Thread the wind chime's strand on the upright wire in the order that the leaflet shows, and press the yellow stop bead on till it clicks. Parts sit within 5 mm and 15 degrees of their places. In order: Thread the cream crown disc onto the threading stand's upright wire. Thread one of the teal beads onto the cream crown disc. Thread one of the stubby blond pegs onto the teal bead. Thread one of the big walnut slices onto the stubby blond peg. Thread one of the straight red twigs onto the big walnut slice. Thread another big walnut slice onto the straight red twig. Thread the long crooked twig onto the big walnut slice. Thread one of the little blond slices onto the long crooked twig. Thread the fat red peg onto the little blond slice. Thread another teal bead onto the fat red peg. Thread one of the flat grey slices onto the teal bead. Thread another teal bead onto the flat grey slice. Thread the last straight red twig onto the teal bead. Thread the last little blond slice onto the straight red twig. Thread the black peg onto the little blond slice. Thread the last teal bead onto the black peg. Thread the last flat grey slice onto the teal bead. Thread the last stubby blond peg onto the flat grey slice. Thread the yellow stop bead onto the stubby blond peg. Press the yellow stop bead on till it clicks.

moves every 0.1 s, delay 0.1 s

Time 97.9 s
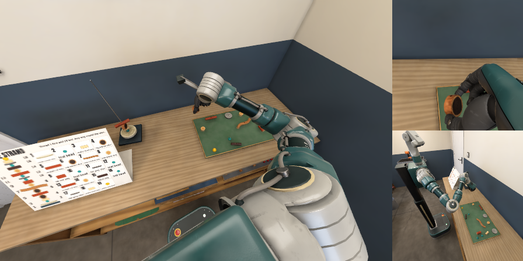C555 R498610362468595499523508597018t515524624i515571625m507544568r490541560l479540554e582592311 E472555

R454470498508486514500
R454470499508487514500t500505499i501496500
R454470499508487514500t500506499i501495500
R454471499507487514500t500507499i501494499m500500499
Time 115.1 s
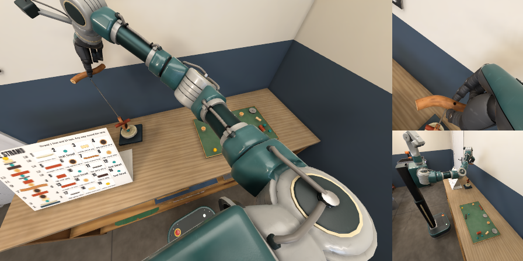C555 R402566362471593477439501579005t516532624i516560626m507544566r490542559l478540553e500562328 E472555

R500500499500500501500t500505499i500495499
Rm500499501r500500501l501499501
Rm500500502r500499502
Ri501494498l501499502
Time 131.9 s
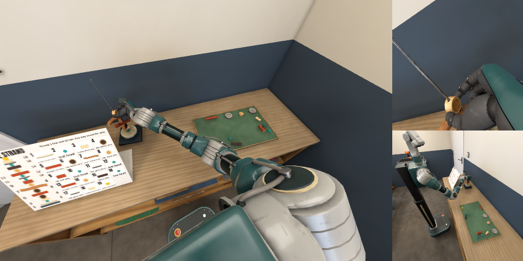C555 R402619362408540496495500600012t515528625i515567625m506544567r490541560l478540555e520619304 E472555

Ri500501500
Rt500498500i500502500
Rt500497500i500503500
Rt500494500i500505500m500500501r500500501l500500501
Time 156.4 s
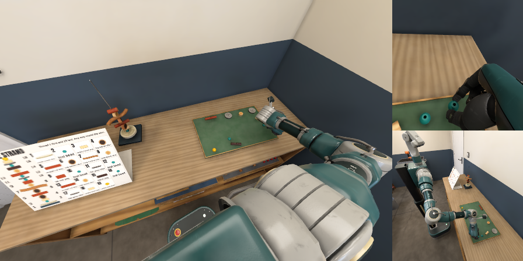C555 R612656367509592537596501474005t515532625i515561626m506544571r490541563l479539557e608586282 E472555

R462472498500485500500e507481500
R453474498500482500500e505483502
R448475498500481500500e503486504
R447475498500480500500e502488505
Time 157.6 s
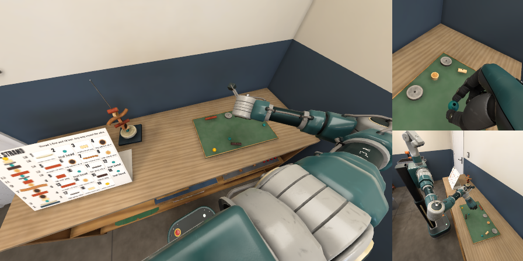C555 R553625366481592534587500549005t515532625i515561626m506544571r490541563l479539557e609569291 E472555

R447475499500480501500e485524513
R446475499500480501500e483522516
R446475499501480501500e478522519
R447475499501480500500
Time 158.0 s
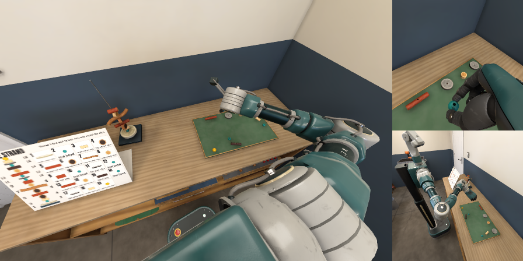C555 R531615365473592527570500571005t515532625i515561626m506544571r490541563l479539557e603579297 E472555

R447474499501480500500
R447474499500480500500
R447475499500480501500
R447475499500480501500
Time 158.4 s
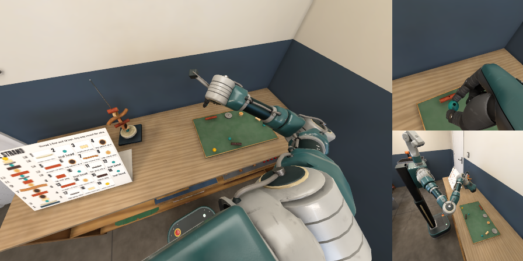C555 R510604365467592519547499588005t515532625i515561626m506544571r490541563l479539557e590589307 E472555

R447475498500480501500
R447474498500480500500e463500525
R447474498501480501500e464496523
R447474499501480501500
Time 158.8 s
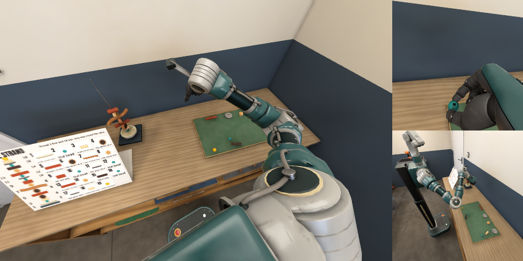C555 R489595364463592508521500598005t515532625i515561626m506544571r490541563l479539557e574592317 E472555

R447475498500481501500
R447475498500481500500
R447475498501480500500
R447474499501480501500
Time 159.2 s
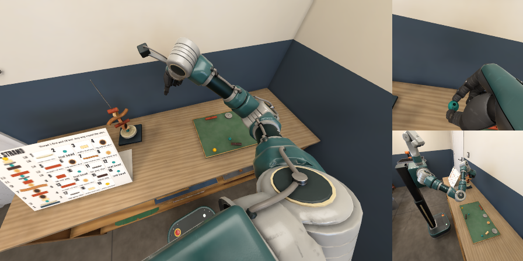C555 R467585363462592498493500600005t515532625i515561626m506544571r490541563l479539557e557589326 E472555

R447474499500480501500
R446474498500480501500
R446475498501481501500
R446475498501481501500
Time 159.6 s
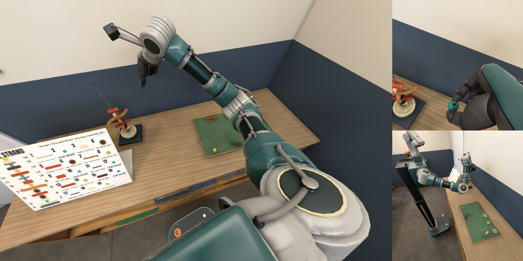C555 R446574363464592487465499594005t515532625i515561626m506544571r490541563l479539557e538583331 E472555

R447475499500481500500
R449476498500481500500
R453481498501482501500
R456488498501483501500
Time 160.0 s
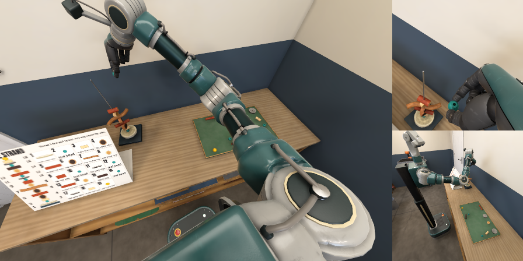C555 R425564362469592478441500581005t515532625i515561626m506544571r490541563l479539557e520572333 E472555

R453497499500484501500
R449505499500484501500
R457512498500488501500
R471515498501494500500
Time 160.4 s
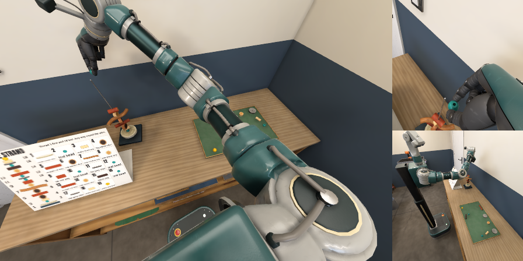C555 R405564362474592471423499564005t515532625i515561626m506544571r490541563l479539557e503563329 E472555

R487511499
R497504500500500501500
R501501499500500501500
hold
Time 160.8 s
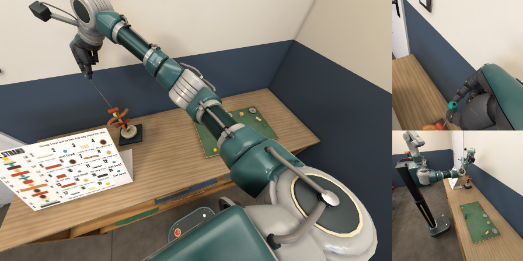C555 R400567362475592470421499562005t515532625i515561626m506544571r490541563l479539557e497562327 E472555

hold
hold
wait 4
R499501498
R499503498500500499500
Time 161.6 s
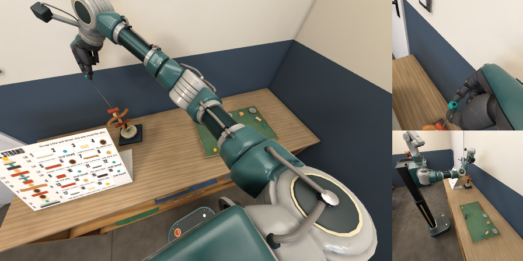C555 R400567362475592471421498562005t515532625i515561626m506544571r490541563l479539557e497562327 E472555

R500505498500500498500
R500505498
R500506498
R500506498
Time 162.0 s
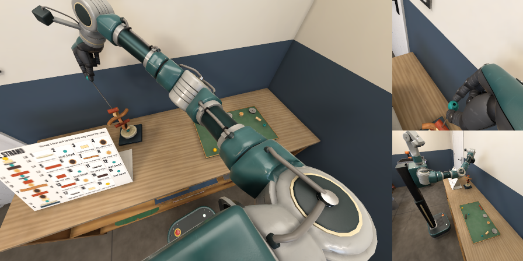C555 R400569362476593470421500562005t515532625i515561626m506544571r490541563l479539557e497563326 E472555

R500506498
R500505498
R500506498
hold
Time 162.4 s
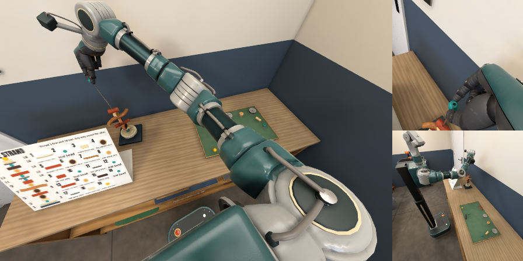C555 R400572362476593470421500562005t515532625i515561626m506544571r490541563l479539557e497564326 E472555

R499502498
hold
hold
R500501498t501505499m500500499l500501499
R500510499
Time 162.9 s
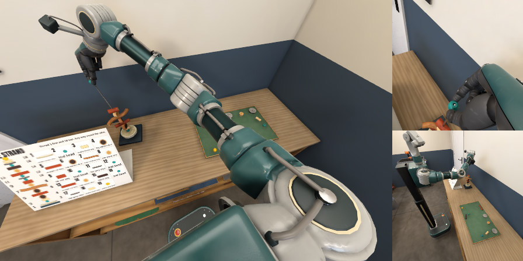C555 R400573362476593470421500562005t515532625i515561626m506544571r490541563l479539557e497565326 E472555

R500522499e504511500
R500535499e506519499
R500542499e506524497
R500547498e505526496
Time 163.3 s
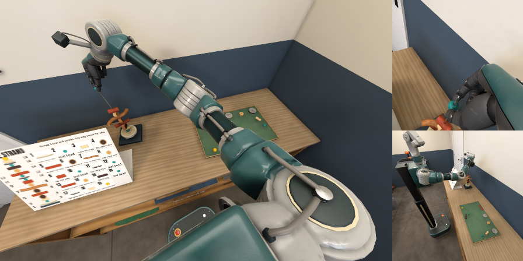C555 R400583362477593470422500562005t516532625i515561626m506544570r490541563l479540556e499570326 E472555

R500546498
R500541498
R500534499
R500524499
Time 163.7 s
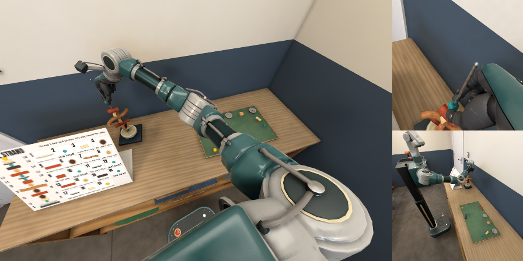C555 R400601362476593470422500562005t516532625i515561626m506544570r490541563l479540556e501580324 E472555

R500516498t500503499i500497499
R499508498t500501500i500499500
R500504498t500499500i500501500
Rt500499500i500501500
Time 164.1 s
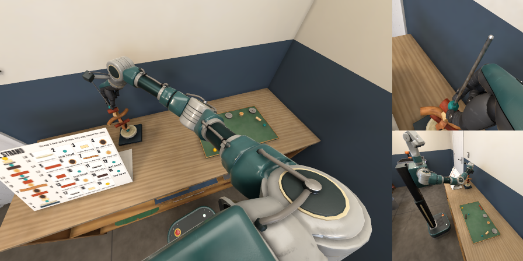C555 R400607362476593470422500562006t516531625i515561626m506544570r490541563l479540556e502584323 E472555

Rt500498500i500502500
Rt500498500i499503500
Rt500495500i499506500m500500501l500500501
Rt500497499i500504499m500500502r500500502
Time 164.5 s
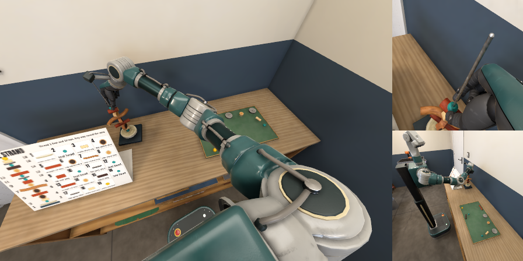C555 R400607362476593470422500562010t515529625i515563626m506544570r490541563l479540556e502584323 E472555

Rt500499499m500500502l500499502
R502497502m500500502l500499502
R511490511r500499501
R524486519500502500500m500500502
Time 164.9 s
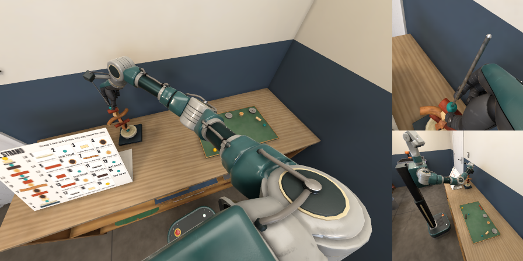C555 R401606363476593470422500562013t515527624i515567625m506544573r490541565l478539559e502584323 E472555

R538493519500506500500i500499500r500499501l501500501
R547503514500509500500t500495500i500504500
R552511510500511500500t500490500i500510500
R554512509500512500500t500485500i500515500e550518503
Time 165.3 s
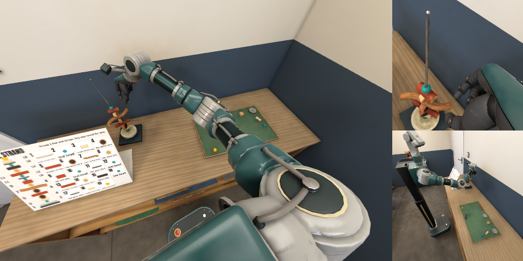C555 R417605371474593473428499569016t515525624i515568625m506544574r491540566l479539559e513586327 E472555

R554513509500512499500
R554512509500512499500
R554513509500512500500
R554513509500512500500
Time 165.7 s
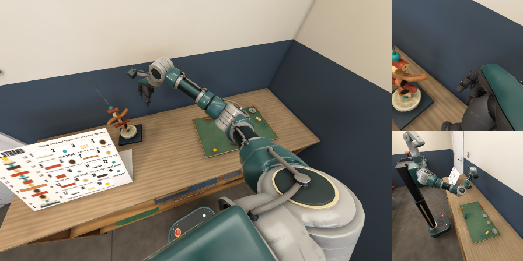C555 R439610375470593478441499581036t515512624i515582625m506544575r491540566l479539560e533593326 E472555

R554513510500512500500
R554513510500512500500
R555512509500512500500
R555512509500512500500
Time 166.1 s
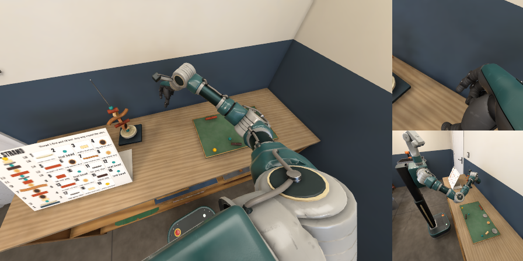C555 R461616380466593484456499590037t515511624i515582625m506544575r491540566l479539560e552598322 E472555

R554512509500512499500
R554513510500512499500
R554513510500512500500
R554513509500512500500e537492483
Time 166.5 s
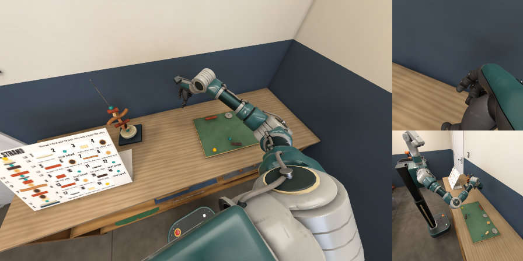C555 R483621385464593490472499596037t515511624i515582625m506544575r491540566l479539560e569598316 E472555

R554512509500512500500e535490483
R554512509500513500500e533489483
R554513509500513500500
R554512509500512499500
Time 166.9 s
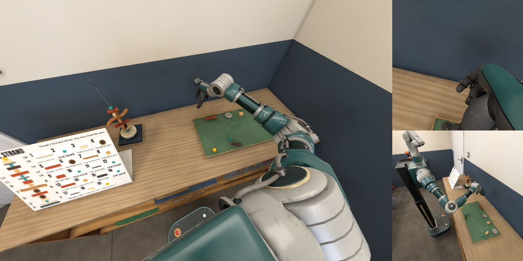C555 R505626389462592497489499599037t515511624i515582625m506544575r491540566l479539560e583595308 E472555

R554512510500512499500
R554512510500512500500
R554513509500512500500
R554512509500513500500
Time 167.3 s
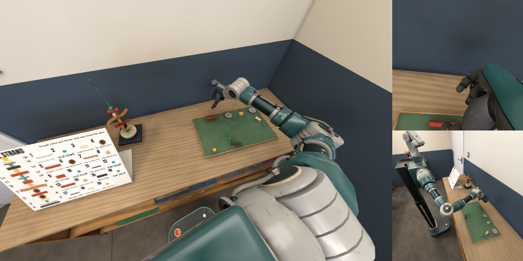C555 R527632394462592503506499600037t515511624i515582625m506544575r491540566l479539560e594590302 E472555

R554512509500513500500
R554512510501512500500
R554512509501512499500
R554512509500512499500
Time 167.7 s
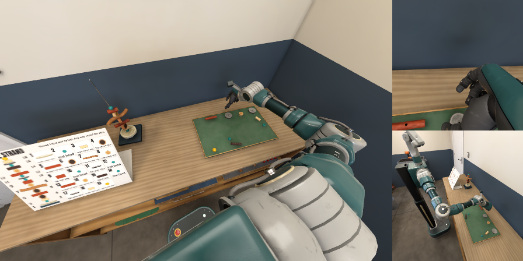C555 R549637399463592510523499597037t515511624i515582625m506544575r491540566l479539560e600585297 E472555

R554512509500513500500
R554512510500513500500
R554513509500512499500
R553512509500512499500e498501502
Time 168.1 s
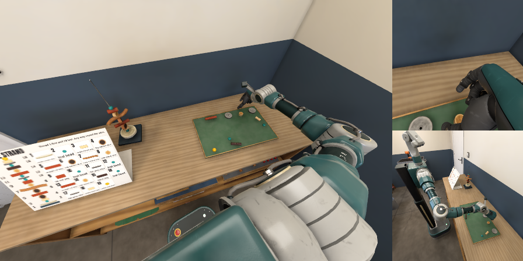C555 R572642404465592516540500592037t515511624i515582625m506544575r491540566l479539560e603582294 E472555

R553512509500513500500
R551513509501512500500
R542523506501510500500
R529529504501507499500
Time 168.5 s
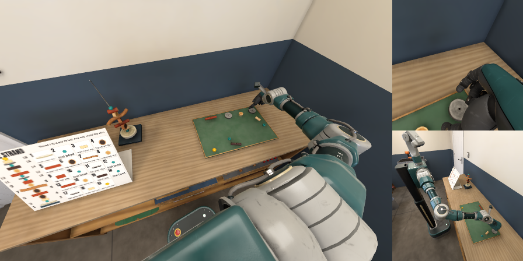C555 R593648408467592521555500584037t515511624i515582625m506544575r491540566l479539560e601584295 E472555

R513531501
R503524499500501499500
R498514498
hold
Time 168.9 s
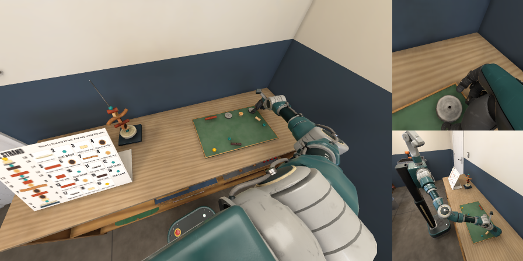C555 R599660409469592523558500581037t515511624i515582625m506544575r491540566l479539560e596591298 E472555

hold
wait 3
R500497498
hold
hold
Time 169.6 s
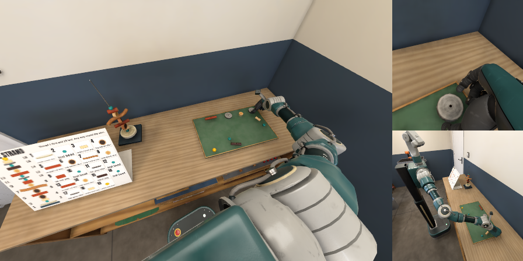C555 R599661410469592523558499581037t515511624i515582625m506544575r491540566l479539560e595592298 E472555

hold
R498499499
R498501500
R498502501
R498503501
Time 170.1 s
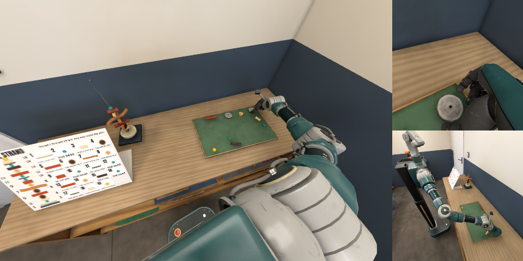C555 R599661410469592523558499581037t515511624i515582625m506544575r491540566l479539560e594592298 E472555

R497504500
R498504499
R499504499
R499504499
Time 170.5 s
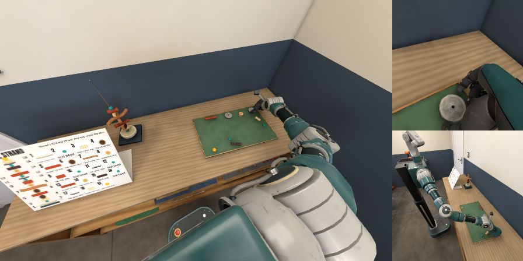C555 R598663411469592523558500581037t515511624i515582625m506544575r491540566l479539560e592594300 E472555

R499504498
R498504498
R499503498
R499498498
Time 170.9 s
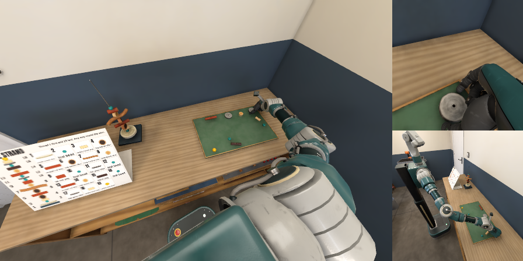C555 R598665411469592523558499581037t515511624i515582625m506544575r491540566l479539560e591595300 E472555

Rt500501500
hold
hold
hold
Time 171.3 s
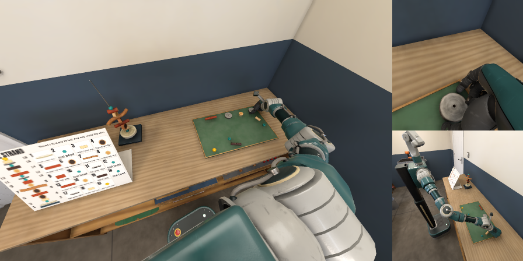C555 R598665411469592523558500581036t515512624i515582625m506544575r491540566l479539560e591595300 E472555

hold
Rt500501500i500499500
Rt500505500i500495500
hold
Rt500505500i500495500
Rt500499500i499500500
Rt500503500i500496500m500500499l500500499
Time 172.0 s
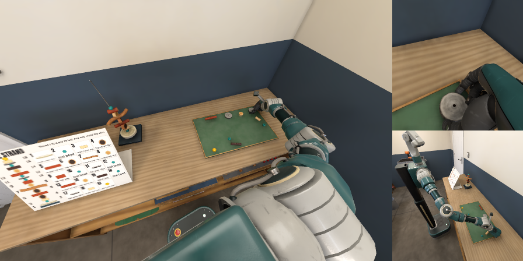C555 R598665411469592523558499581031t515515624i515578625m506544575r491540566l479539560e591595300 E472555

Rt500508499i501491499m500500497r500500497l500500497
hold
Rt500510499i501491499m500500497r500500497l501500497
Rm500500497r500500497l501501497
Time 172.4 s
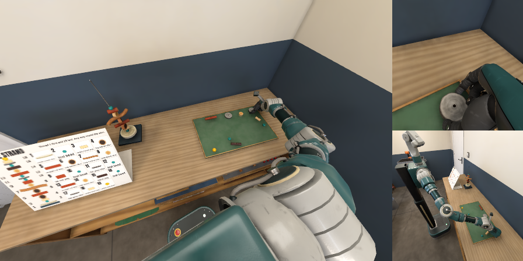C555 R598665411469592523558499581029t515516624i515577625m506544572r491540563l479539557e591595300 E472555

Rm500500497
Rm500500497r499500497l500500498
R498487497m500500497r499500497l500500498
R497470497
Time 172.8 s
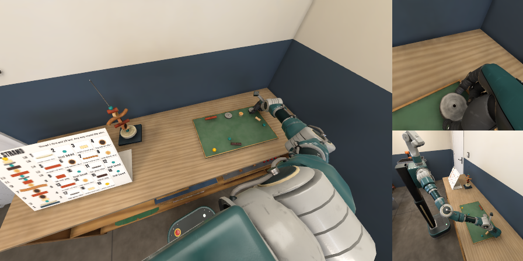C555 R598664411469592523558500581029t515516624i515577625m506544568r490540560l479540554e591595300 E472555

R487460495500498500500t501509499m500500497r500501498l500501498
R472461491500495500500
R458467488500492500500m500500497r500501499
R452471487500491500500
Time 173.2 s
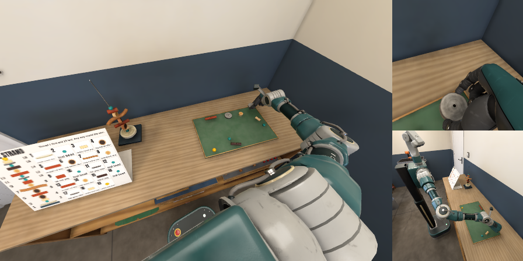C555 R591650409468592522555499584029t515516624i515577625m506544565r490540558l479541552e598588297 E472555

R449473487500490501500m500501498r500501499l500501499
R449473487500490501500
R449474487500490500500
R449474486500490500500r500502499
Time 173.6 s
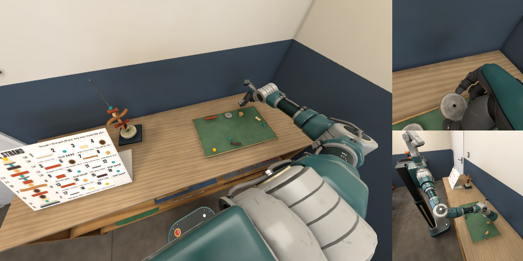C555 R571639404466592518543499590030t515516624i515577625m506545562r490541557l478542551e603582294 E472555

R449474487500490501500e499494505
R449473487500491501500
R449473487499491500500
R449474486499490500500
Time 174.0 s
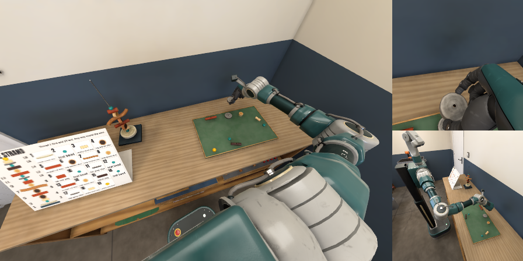C555 R550629399464592513531499595030t515516624i515577625m506545562r490543556l478542551e603580296 E472555

R449474487500490500500
R449474487500490501500
R449474487500490501500
R449474487500490500500
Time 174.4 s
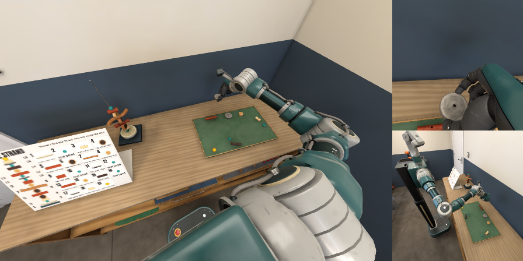C555 R530618394462592508518499598030t515516624i515577625m506545562r490543556l478542551e598584301 E472555

R449474487500491500500
R449473487500491500500
R449474487500490500500
R450474487500490500500
